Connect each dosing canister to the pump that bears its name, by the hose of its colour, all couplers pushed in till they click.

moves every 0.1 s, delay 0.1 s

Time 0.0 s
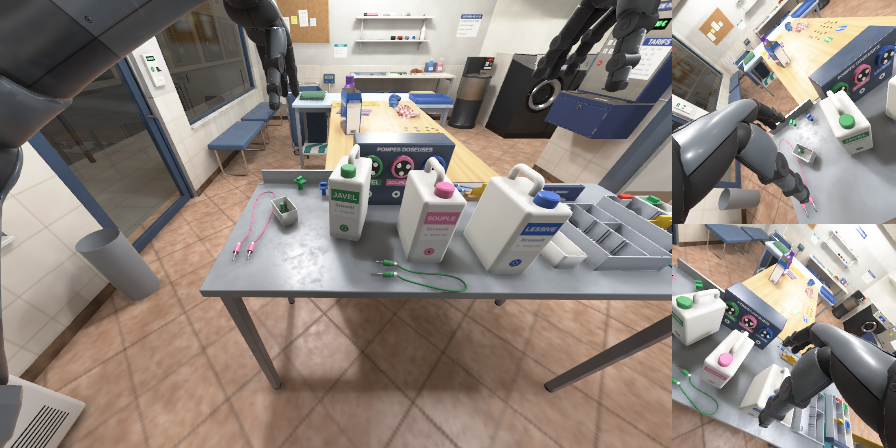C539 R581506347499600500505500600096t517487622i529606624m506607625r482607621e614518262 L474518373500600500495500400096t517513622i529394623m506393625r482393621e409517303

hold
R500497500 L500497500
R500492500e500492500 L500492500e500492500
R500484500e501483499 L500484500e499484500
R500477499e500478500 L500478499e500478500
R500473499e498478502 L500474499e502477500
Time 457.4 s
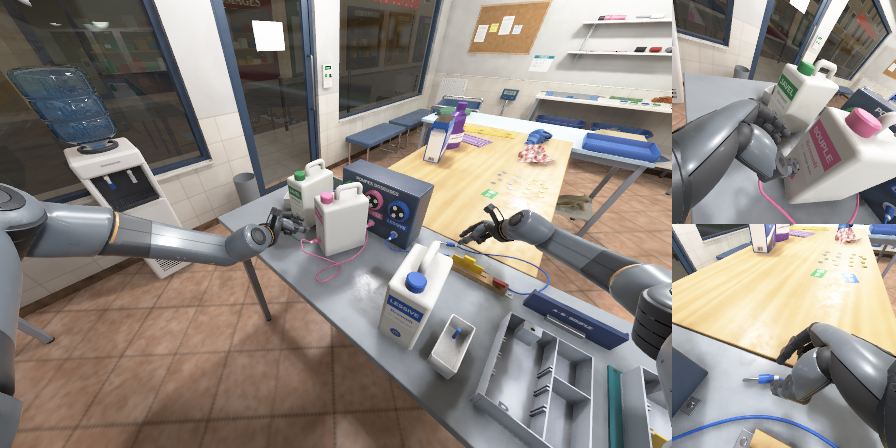C539 R613633401448582524562517576014t517525623i525567625m506544575r487540567e608566286 L472614395576551540551492414034t518479624i526428624m506428624r487460566e398538304

hold
hold
hold
hold
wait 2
R493504503
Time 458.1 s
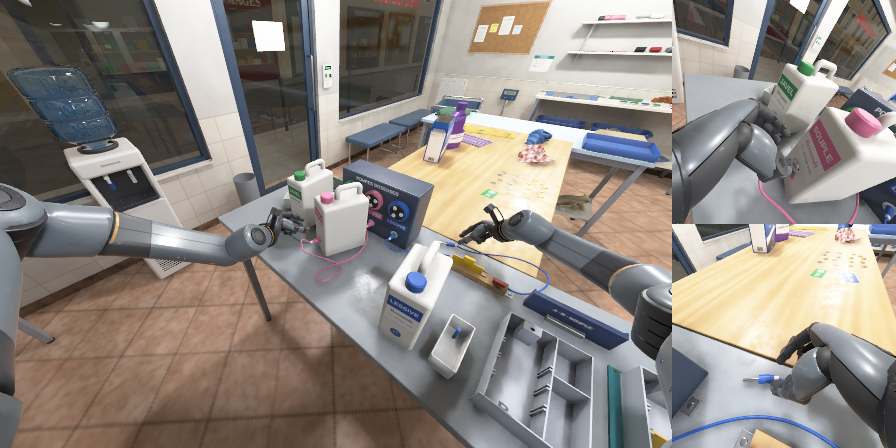C539 R612633401448582524563517576014t517525623i525567625m506544575r487540567e607567286 L472614395576551540551492414034t518479624i526428624m506428624r487460566e398538304

R487509506500500501500
R486514506
R489517505501500501500
R493516503
R498512501
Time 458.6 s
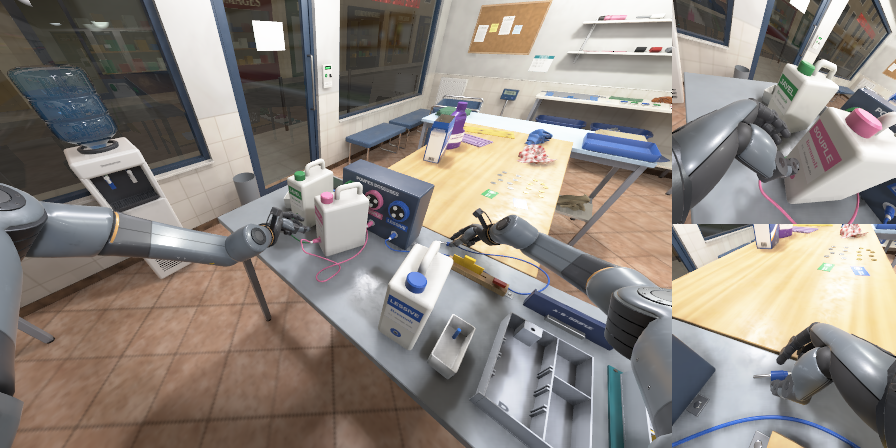C539 R607640404447581524562518576014t517525623i525567625m506544575r487540567e604571289 L472614395576551540551492414034t518479624i526428624m506428624r487460566e398538303

hold
R500501500
hold
R500500500
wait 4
R501500499
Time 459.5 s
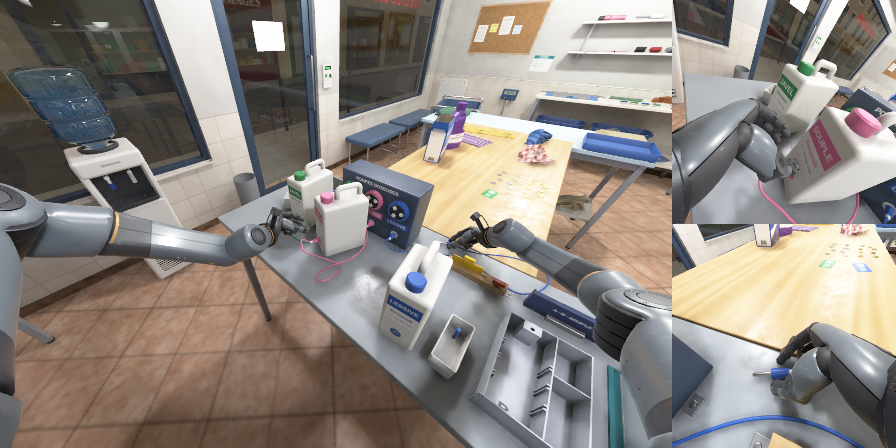C539 R607642404447581525562518576014t517525623i525567625m506544575r487540567e602573290 L472614395576551540551492414034t518479624i526428624m506428624r487460566e398538304

hold
hold
hold
R500501500t500505500i500496500
R501501500
Ri500495500
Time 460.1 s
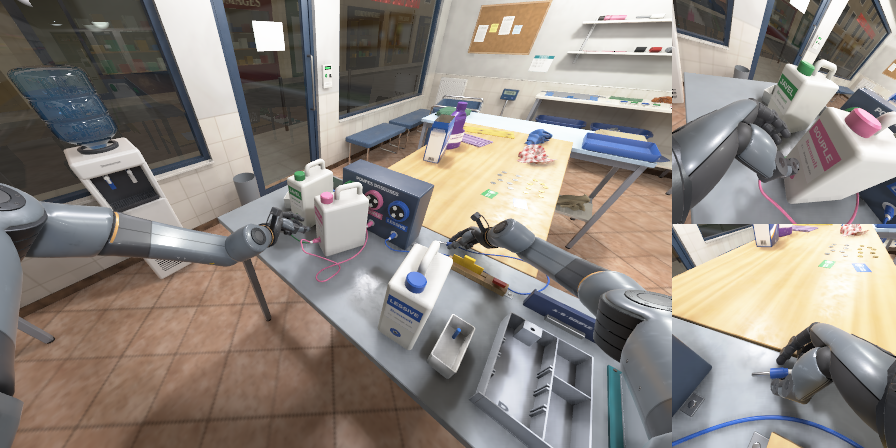C539 R607642404447581525562518576011t517528623i525565625m506544575r487540567e602573290 L472614395576551540551492414034t518479624i526428624m506428624r487460566e398538304

Rt500504500i500495500
R500499500t500504500i500495500
R500496500i500495500
R500492500t500501500i500498500m500500499
R500489500t501504499i500495498m500500498r500500498
